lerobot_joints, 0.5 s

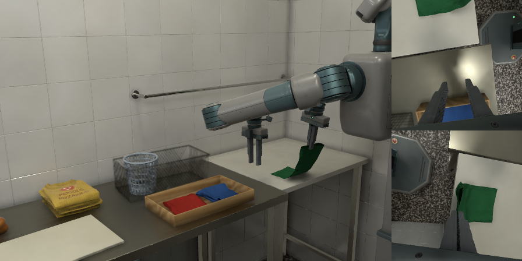R joints 77 35 -95 131 65 -88 4, 462 -118 181, 14 1 -99, 99 6 14, 2. L joints 68 36 -84 107 73 -89 -16, 549 156 134, -3 0 -100, -100 -6 3, 40. Torso joints 933. Base. Camera -767 1295 710, 83 -51 -24, -53 -85 -2
{"right_j1.pos": 76.7, "right_j2.pos": 35.0, "right_j3.pos": -95.0, "right_j4.pos": 131.1, "right_j5.pos": 65.0, "right_j6.pos": -88.3, "right_j7.pos": 3.5, "right_grip.pos": 2, "left_j1.pos": 68.1, "left_j2.pos": 35.7, "left_j3.pos": -84.1, "left_j4.pos": 106.9, "left_j5.pos": 72.7, "left_j6.pos": -88.9, "left_j7.pos": -16.1, "left_grip.pos": 31, "t1.pos": 933.4, "forward.pos": 0.0, "left.pos": 0.0, "turn_left.pos": 0.0}

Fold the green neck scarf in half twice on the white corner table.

{"right_j1.pos": 77.5, "right_j2.pos": 34.8, "right_j3.pos": -94.2, "right_j4.pos": 129.9, "right_j5.pos": 68.6, "right_j6.pos": -88.4, "right_j7.pos": 2.3, "right_grip.pos": 0, "left_j1.pos": 68.1, "left_j2.pos": 35.7, "left_j3.pos": -84.1, "left_j4.pos": 106.9, "left_j5.pos": 72.7, "left_j6.pos": -88.9, "left_j7.pos": -16.1, "left_grip.pos": 31, "t1.pos": 933.4, "forward.pos": 0.2, "left.pos": 0.0, "turn_left.pos": 0.0}
